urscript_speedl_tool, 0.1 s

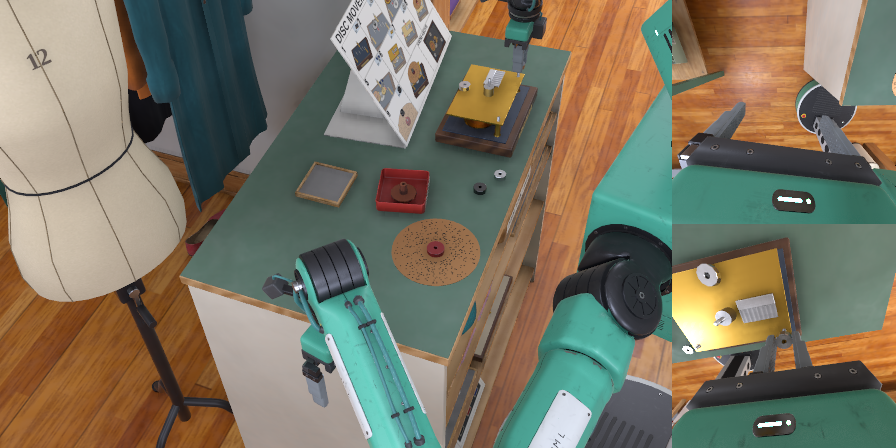R 305 1100 1457, 0 100 0, 41 0 91, 24. L -72 985 633, 0 100 0, 57 0 82, 110. Base. Camera 1209, -6 73 68, 100 9 0

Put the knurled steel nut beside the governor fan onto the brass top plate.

speedl(in_tool([0.000, 0.003, 0.008, 0.00, 0.00, 0.00]), a=5) # right
rq_move(254) # right
speedl(in_tool([0.004, 0.001, 0.001, 0.00, 0.00, 0.00]), a=5) # left
rq_move(0) # left
set_base([0.000, 0.000, 0.00])
